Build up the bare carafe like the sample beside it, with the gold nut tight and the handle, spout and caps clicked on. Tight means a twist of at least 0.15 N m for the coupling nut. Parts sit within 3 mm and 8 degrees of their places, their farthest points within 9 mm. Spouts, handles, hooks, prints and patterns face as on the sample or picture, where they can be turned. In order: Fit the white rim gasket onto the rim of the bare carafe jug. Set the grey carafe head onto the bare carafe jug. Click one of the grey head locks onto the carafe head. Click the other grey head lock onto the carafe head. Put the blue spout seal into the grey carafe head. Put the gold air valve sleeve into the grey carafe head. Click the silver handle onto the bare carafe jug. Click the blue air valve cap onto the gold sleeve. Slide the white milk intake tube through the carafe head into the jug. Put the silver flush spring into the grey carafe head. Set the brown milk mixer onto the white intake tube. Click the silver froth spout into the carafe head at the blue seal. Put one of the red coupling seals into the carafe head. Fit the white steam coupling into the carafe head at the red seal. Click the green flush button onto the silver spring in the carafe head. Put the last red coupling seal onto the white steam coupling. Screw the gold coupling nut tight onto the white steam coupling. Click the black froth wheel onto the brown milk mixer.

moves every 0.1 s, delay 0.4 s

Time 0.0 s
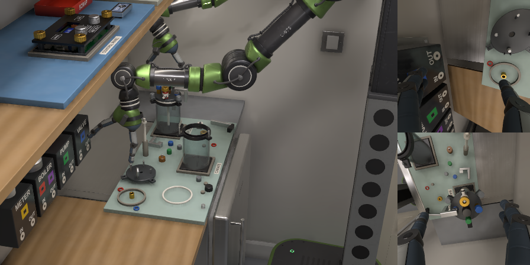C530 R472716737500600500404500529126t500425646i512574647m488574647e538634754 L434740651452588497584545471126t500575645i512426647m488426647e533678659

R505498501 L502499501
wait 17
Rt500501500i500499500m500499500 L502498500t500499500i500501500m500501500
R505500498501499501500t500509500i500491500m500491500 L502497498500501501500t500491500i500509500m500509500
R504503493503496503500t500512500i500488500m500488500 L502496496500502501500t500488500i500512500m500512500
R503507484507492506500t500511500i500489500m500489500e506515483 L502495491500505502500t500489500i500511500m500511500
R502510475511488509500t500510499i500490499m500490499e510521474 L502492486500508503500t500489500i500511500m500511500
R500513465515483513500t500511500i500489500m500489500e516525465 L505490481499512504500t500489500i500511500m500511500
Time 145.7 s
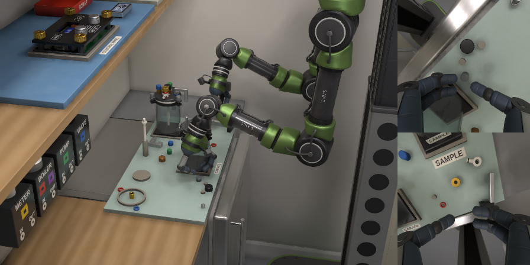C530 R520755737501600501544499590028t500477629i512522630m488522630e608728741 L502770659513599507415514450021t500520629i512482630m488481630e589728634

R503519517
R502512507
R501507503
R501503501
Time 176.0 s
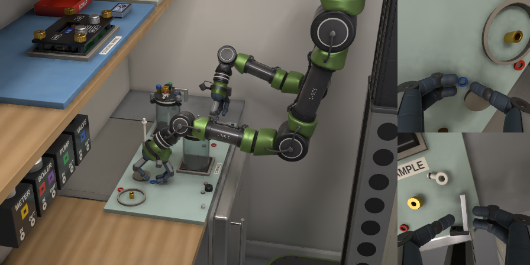C530 R521770756500600500540500592028t500477629i512522630m488522630e608728743 L464777656485599499402485490020t500519629i512482630m488482631e574726637

hold
Lt500495500i500504501m500504501
hold
Lt500495500i500505500m500505500
Lt500495500i500505500m500505500
Lt500495500i500505500m500505500
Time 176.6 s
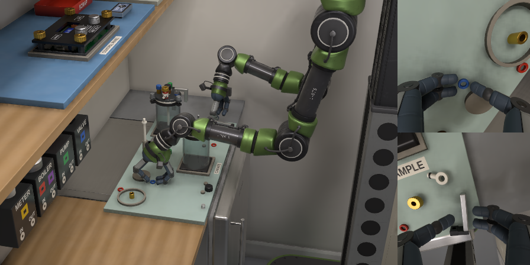C530 R521770756500600500540500592028t500477629i512522630m488522630e608728743 L464778656486599499402486489019t500519629i512482630m488482630e573726638

Lt500497500i500505500m500505500
Lt500500499i500501500m500501500
Lt500498498i500502498m500502498
Lt500496497i500503498m500503498
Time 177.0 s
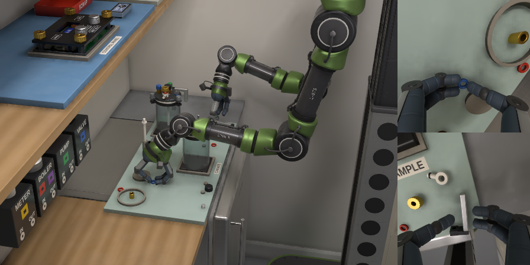C530 R521770756500600500540500592028t500477629i512522630m488522630e608728743 L464778657486599499402486489008t500513629i512487630m488487630e573726638

hold
hold
L501499500
L501498500
L501497500
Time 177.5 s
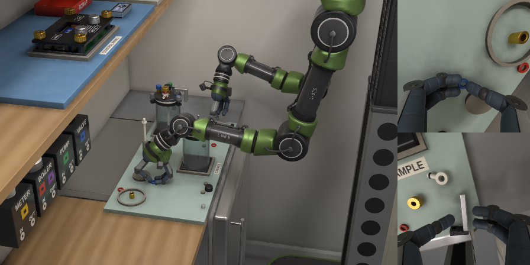C530 R521770756500600500540500592028t500477629i512522630m488522630e608728743 L464778657486599499402485489006t500511629i512488630m488488630e573726638

L501495500
L501494500
L501494499
hold
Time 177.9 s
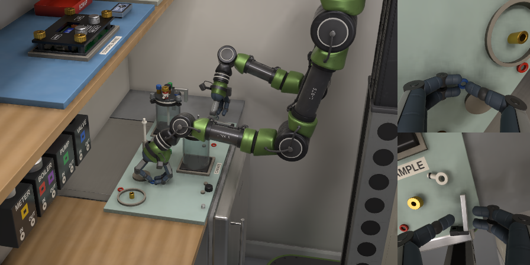C530 R521770756500600500540500592028t500477629i512522630m488522630e608728743 L464778657486599499402485489005t500511628i512489630m488488630e573726638

hold
hold
L502488501
L506475501i500502499m500502499
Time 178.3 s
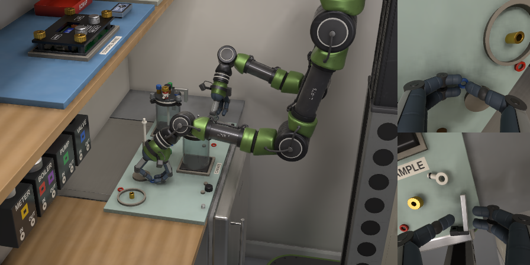C530 R521770756500600500540500592028t500477629i512522630m488522630e608728743 L464777657485599499402485489005t500511628i512489630m488488630e574726638

L515459504500501500500t500497499
L526448505500502500500i500501499
L537443507
L544441507501503500500t500498499
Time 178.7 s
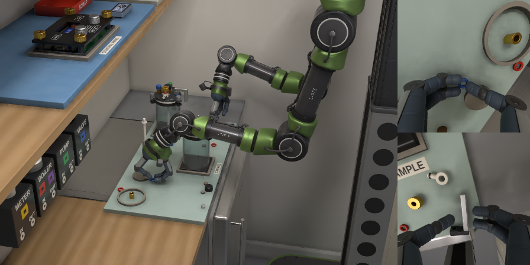C530 R521770756500600500540500592028t500477629i512522630m488522630e608728743 L464775656486599499402486489005t500511628i512489630m488488630e574726638

L548442506501503500500
L550443506501504500500
L551444508501504500500m500501499
L551445513501504500500
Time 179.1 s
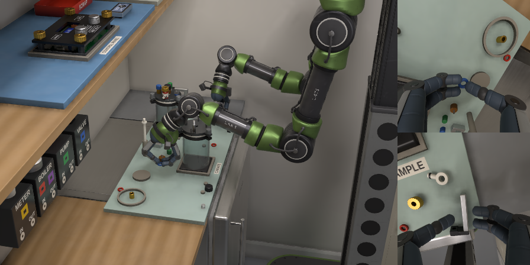C530 R521770756500600500540500592028t500477629i512522630m488522630e608728743 L471761658485599499402485490005t500511629i512489630m488488630e578727637

L549451523501503500500
L547459533500503500500
L541473542499503499500
L534487544
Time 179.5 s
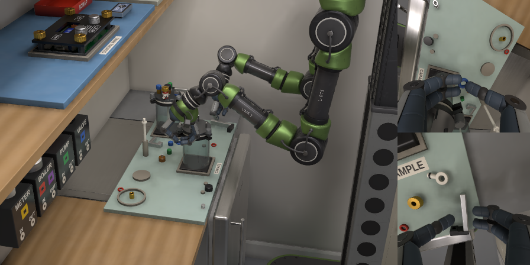C530 R521770756500600500540500592028t500477629i512522630m488522630e608728743 L488740661484599501401484494005t500511629i512489630m488488630e586728635

L524499539499502498500
L516506530
L509510518
L505512508
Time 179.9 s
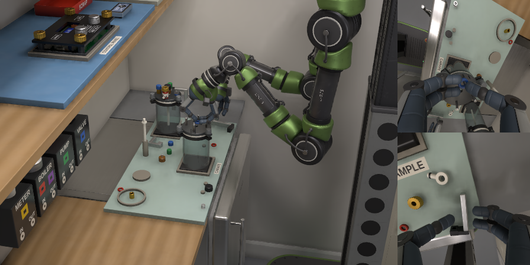C530 R521770756500600500540500592028t500477629i512522630m488522630e608728743 L502728671484599501401484498005t500511629i512489630m488488630e588728636

L503510502500500500500
L502507500
L501504500
hold
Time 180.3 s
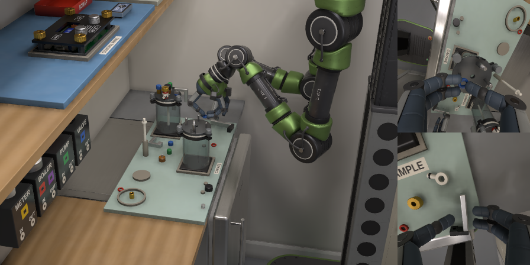C530 R521770756500600500540500592028t500477629i512522630m488522630e608728743 L507730681485599500401485499005t500511629i512489630m488488630e587728637

hold
hold
L501500499
hold
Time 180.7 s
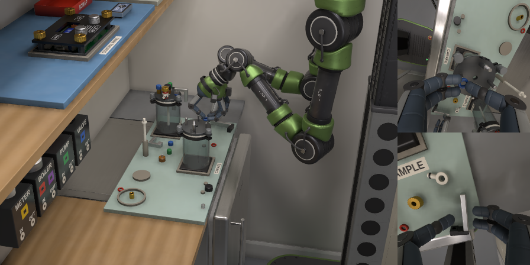C530 R521770756500600500540500592028t500477629i512522630m488522630e608728743 L508732681485599500401485499005t500511629i512489630m488488630e589728636

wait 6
L501500499
L501503499
L502505498
L502507498
L502507499t500497498i500501500m500501500
L501507499
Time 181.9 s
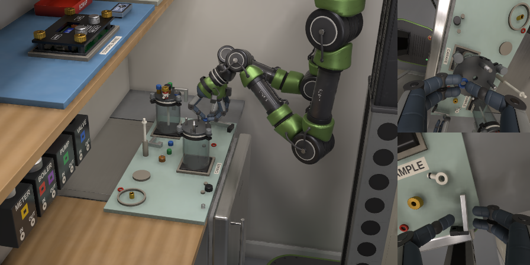C530 R521770756500600500540500592028t500477629i512522630m488522630e608728743 L508733681485599500401485499005t500511629i512489630m488488630e589728636

L501507500
L501508500
L501508499
L501505499i500502499m500502499
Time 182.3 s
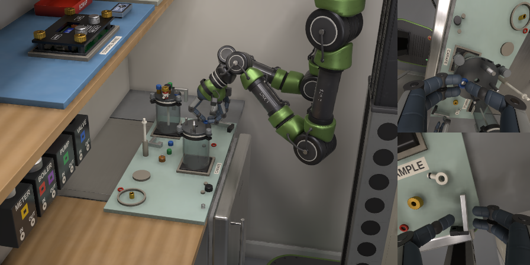C530 R521770756500600500540500592028t500477629i512522630m488522630e608728743 L508735681485599500401485499005t500511628i512488630m488488630e590728635

hold
Lt500499500
Li500501500
hold
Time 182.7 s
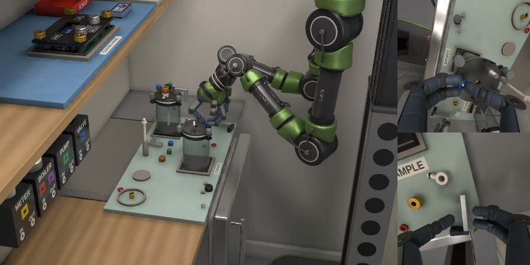C530 R521770756500600500540500592028t500477629i512522630m488522630e608728743 L508737681485599500401485499004t500510628i512489630m488489630e591728634

L501499499
hold
hold
L501500500
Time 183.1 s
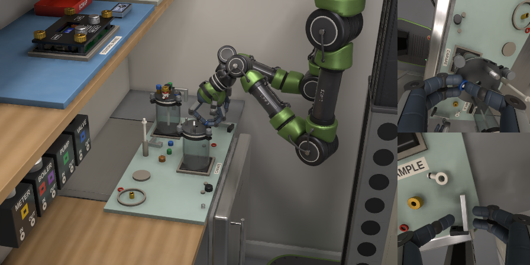C530 R521770756500600500540500592028t500477629i512522630m488522630e608728743 L508737681485599500401485499003t500510627i512489630m488489630e591729634

hold
hold
Lt500501500i500499500m500499500
Lt500502500i500498500m500498500
Lt500504500i500496500m500496500
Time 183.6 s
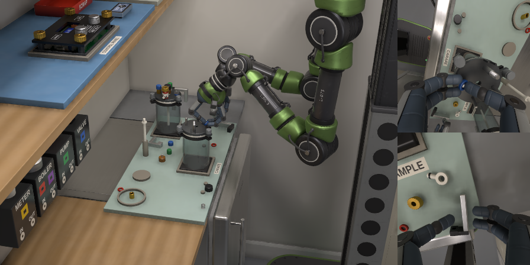C530 R521770756500600500540500592028t500477629i512522630m488522630e608728743 L508737681485599500401485499003t500510628i512489630m488489630e591729634

Lt500505500i500495500m500495500
hold
Lt500504501
hold
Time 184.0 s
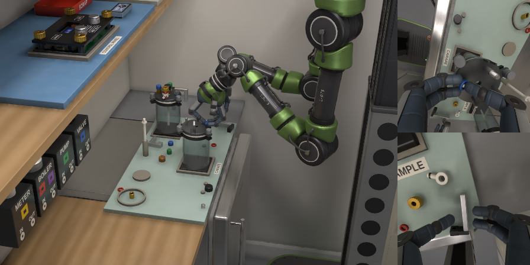C530 R521770756500600500540500592028t500477629i512522630m488522630e608728743 L508737681485599500401485499004t500510628i512489630m488489630e591729634

L501498499t500503502m500499501
Lt500502501
L501495500
L501491500i500499500
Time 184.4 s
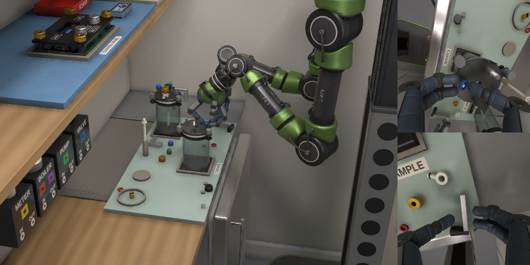C530 R521770756500600500540500592028t500477629i512522630m488522630e608728743 L508737681485599500401485499015t500516628i512484630m488484630e591729634

L501487500
L501486499
L501488499
L501492499
L501495500
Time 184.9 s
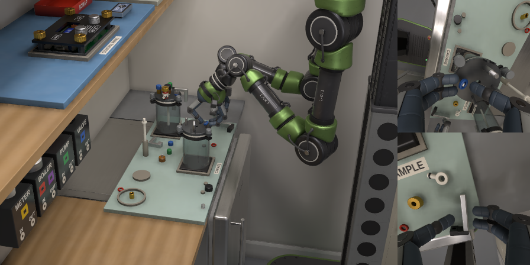C530 R521770756500600500540500592028t500477629i512522630m488522630e608728743 L508736681485599500401485499017t500518629i512484630m488483631e591728635

hold
hold
hold
L496501505
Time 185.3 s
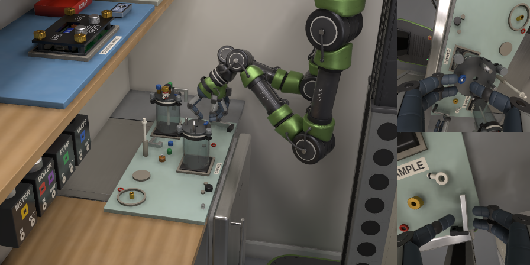C530 R521770756500600500540500592028t500477629i512522630m488522630e608728743 L508732681485599500401485499018t500518629i512483630m488483631e589728636

L491503511
L491505511
L495506507
L499505502
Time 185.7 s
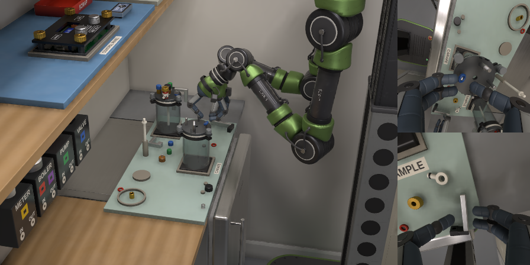C530 R521770756500600500540500592028t500477629i512522630m488522630e608728743 L508732681485599500401485499018t500518629i512483630m488483631e589728636

L502504499
L503503498i500500501
L503503497
Li500499502
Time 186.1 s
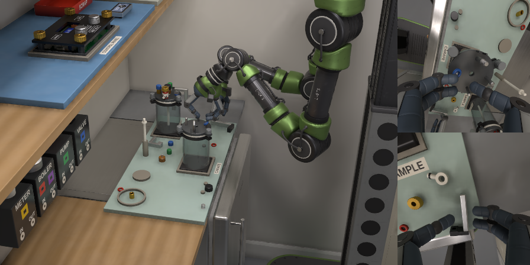C530 R521770756500600500540500592028t500477629i512522630m488522630e608728743 L505733684485599500401485499018t500518629i512483630m488483631e586728638

L502503498
L502503498i500497503
L502504498
Li500496504
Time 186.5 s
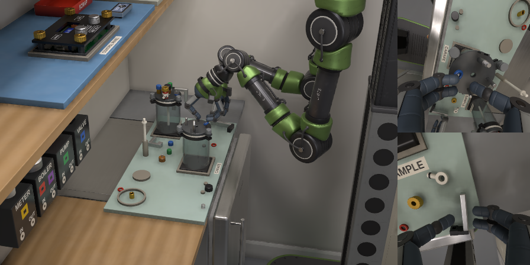C530 R521770756500600500540500592028t500477629i512522630m488522630e608728743 L506734684485599500401485499017t500518629i512485629m488483631e587728638

L500502499
L500497499
L501493499
L501488499
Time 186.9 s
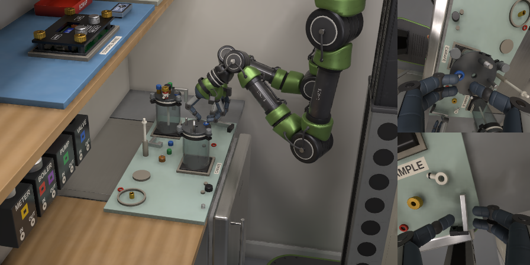C530 R521770756500600500540500592028t500477629i512522630m488522630e608728743 L506735684485599500401485499018t500518629i512483630m488483631e588728637

L501485499i500501499
L501487500
L501491500i500502498
L501495500
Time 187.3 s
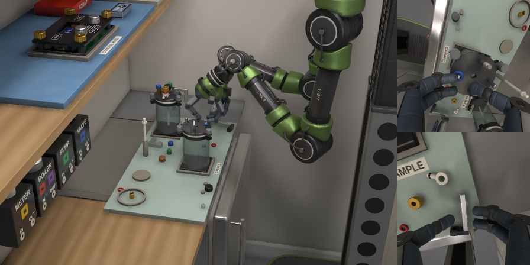C530 R521770756500600500540500592028t500477629i512522630m488522630e608728743 L506734683485599500401485499019t500518629i512481633m488483631e588728637

hold
hold
hold
L498494496t500501500i500499500m500499500
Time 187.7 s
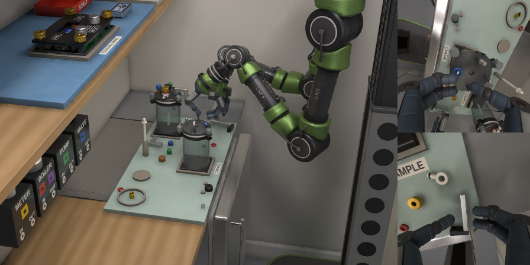C530 R521770756500600500540500592028t500477629i512522630m488522630e608728743 L506730684485599500401485499018t500518629i512482631m488483631e586728639

L494488491500498499500
L483485479501496497500
L472486468502493496500
L462494458502491495500
L455502453502490494500
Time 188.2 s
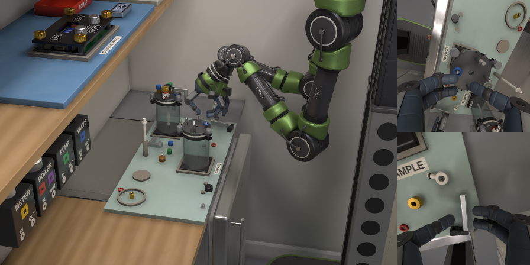C530 R521770756500600500540500592028t500477629i512522630m488522630e608728743 L506729683485599500401485499018t500518629i512483631m488483631e585728639

L453514452502489494500
L452523454501490494500
L453531459501490495500
L453537462500490496500
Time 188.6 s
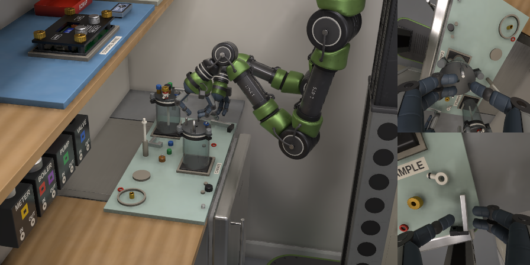C530 R521770756500600500540500592028t500477629i512522630m488522630e608728743 L497726673490599501401490491020t500519629i512482631m488482631e579727641

L454541465500491496500
L455543467500491497500
L455544468500491497500
L455544468500491497500
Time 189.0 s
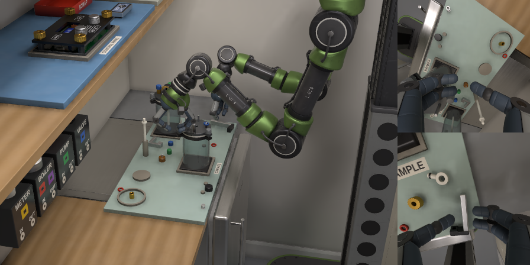C530 R521770756500600500540500592028t500477629i512522630m488522630e608728743 L481733659497600502402498480020t500519629i512482631m488482631e570725640

L456544467500491496500
L458543468500491496500
L464541472500492497500
L472537478500494498500
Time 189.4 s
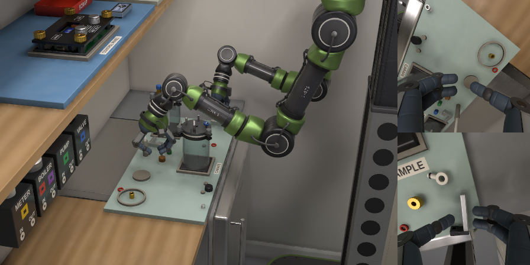C530 R521770756500600500540500592028t500477629i512522630m488522630e609728743 L466747648502600503405503470020t500519629i512482631m488482631e562723638

L483530487
L492522494
L498514498
L500508499
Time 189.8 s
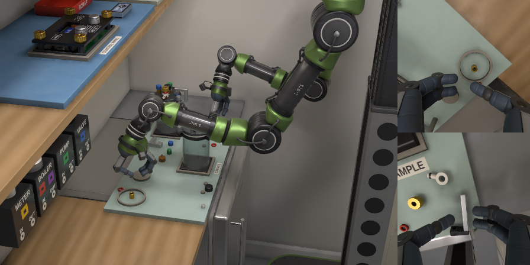C530 R521770756500600500540500592028t500477629i512522630m488522630e609728743 L453761638507600504408508461020t500519629i512482631m488482631e552719636

L501505500
hold
L501501500
hold
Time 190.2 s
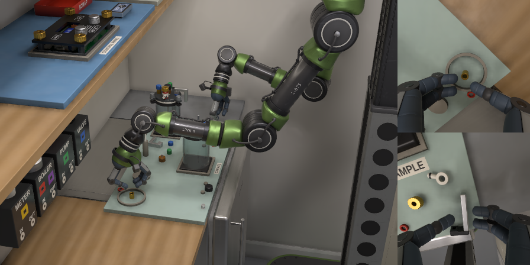C530 R521770756500600500540500592028t500477629i512522630m488522630e609728743 L449768635507600504409508459020t500519629i512482631m488482631e548717635

hold
hold
L501507499t500499499i500501499m500501499
L500514499t500497499i500503499m500503499
L500520499t500499500i500501500m500501500
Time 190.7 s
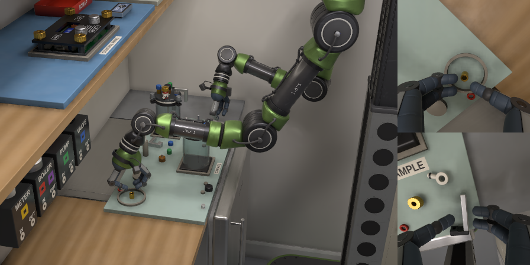C530 R521770756500600500540500592028t500477629i512522630m488522630e609728743 L449770635507600504409508459020t500519629i512482631m488482631e548717635

L500519499t500498499i500502499m500502499
L501513500t500501501i500500501m500499501
Lt500499500i500501500m500501500
Lt500498500i500502500m500502500
L501500500t500497499i500502499
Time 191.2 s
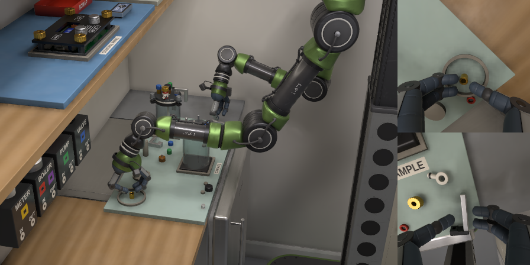C530 R521770756500600500540500592028t500477629i512522630m488522630e609728743 L449773635507600503409508459016t500517629i512484630m488484630e548717635

Lt500500501i500500501m500500501
Lt500501501i500499501m500499501
Lt500496501i500504501m500504501
Li500505500m500505500
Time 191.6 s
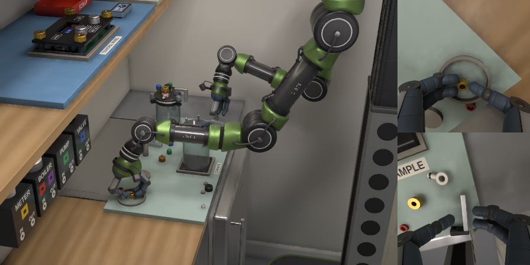C530 R521770756500600500540500592028t500477629i512522630m488522630e609728743 L449777635507600504409508459014t500516629i512485630m488485630e548717635

Lt500495500i500506500m500505500
Lt500495500i500506500m500506500
Lt500499499i500501499m500501499
Lt500497497i500502498m500502498
Lt500496496i500502497m500503497
hold
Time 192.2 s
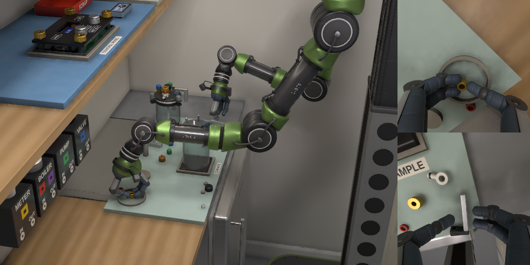C530 R521770756500600500540500592028t500477629i512522630m488522630e609728743 L449777635507600504409508459007t500513630i512489631m488489631e548717635

L501494500t500496498i500503498m500504498
L502485501
L506474506500501500500
L513464515500504500500
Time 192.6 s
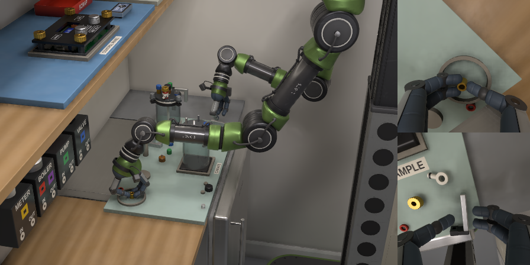C530 R521770756500600500540500592028t500477629i512522630m488522630e609728743 L449777635507600504409508459005t500512629i512489631m488489631e548717635

L521457526500508500500
L529453535500511500500
L534453541500513500500
L535452544500513500500
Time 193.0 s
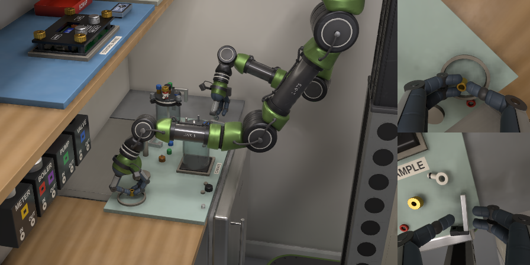C530 R521770756500600500540500592028t500477629i512522630m488522630e609728743 L450774635507600503409508459005t500511629i512489631m488489631e548717635

L536453545500514499500
L536453545500514499500
L538454545500514499500
L539455545500514499500
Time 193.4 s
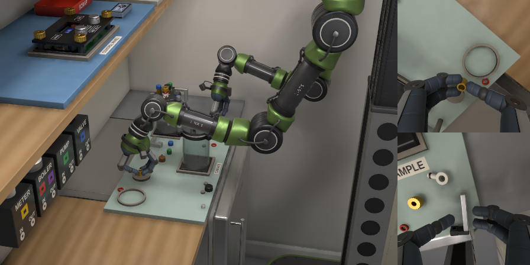C530 R521770756500600500540500592028t500477629i512522630m488522630e609728743 L457759645507600503405507469005t500511629i512489631m488489631e554720638

L541458545500514499500
L543461545500514499500
L542466543500513499500
L539471539500512499500
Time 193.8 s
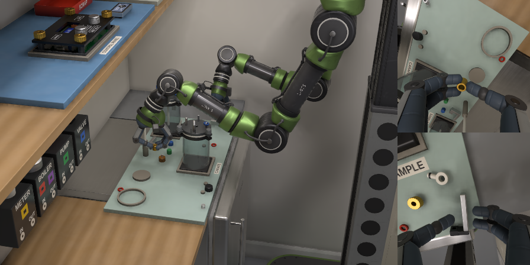C530 R521770756500600500540500592028t500477629i512522630m488522630e609728743 L468744659507600501402507484005t500511629i512489631m488489631e559721642

L532479533501510499500
L525486525501507499500
L517494516501505499500
L510502508
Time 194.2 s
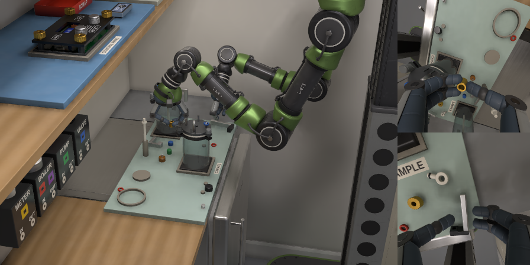C530 R521770756500600500540500592028t500477629i512522630m488522630e609728743 L481732674507600499400507499005t500511629i512489631m488489631e561722646

L505507503
L502507501
L501505500
hold
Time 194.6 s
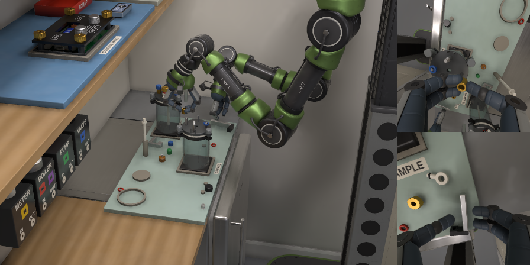C530 R521770756500600500540500592028t500477629i512522630m488522630e608728743 L490726683508600499401508508005t500511629i512489631m488489631e563722649

hold
hold
hold
hold
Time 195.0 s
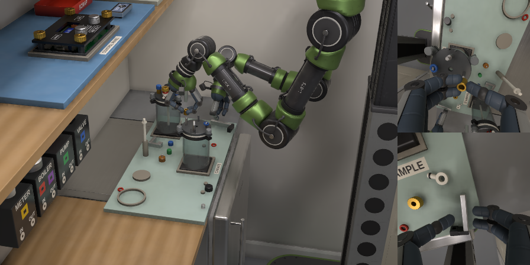C530 R521770756500600500540500592028t500477629i512522630m488522630e608728743 L491728684508600499401508510005t500511629i512489631m488489631e564722649

Lt500497499i500504498
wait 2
L501501499
L501503499500500499500
L501506499499500498500
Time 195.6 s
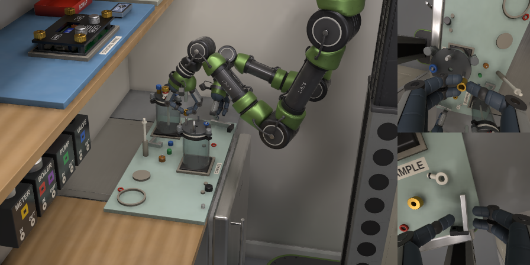C530 R521770756500600500540500592028t500477629i512522630m488522630e609728743 L491729684508600499401508510005t500511629i512489630m488489631e565723649

L501507499
L501507500
L501507500
L501507500
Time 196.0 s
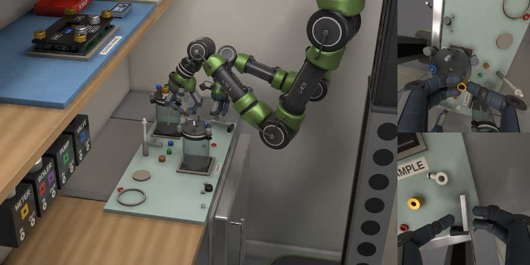C530 R521770756500600500540500592028t500477629i512522630m488522630e609728743 L491729684509600499401509510005t500512629i512489630m488489631e565723649

L501507499
L501507499
L500507499
L500507499
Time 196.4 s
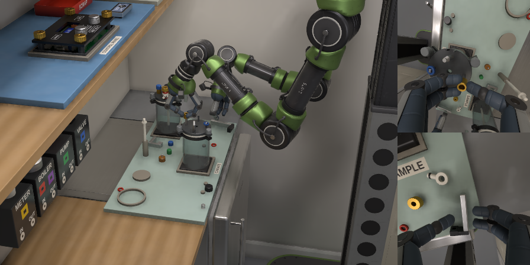C530 R521770756500600500540500592028t500477629i512522630m488522630e608728743 L491732684510599499401510510005t500512629i512489630m488489631e565723648

L501507499
L501507499
L501507499
L501507499
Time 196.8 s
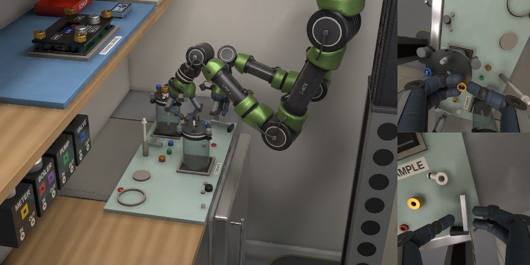C530 R521770756500600500540500592028t500477629i512522630m488522630e608728743 L491734684510599499401510510005t500512629i512489630m488489631e566723648

L501507499
L501507500
hold
hold
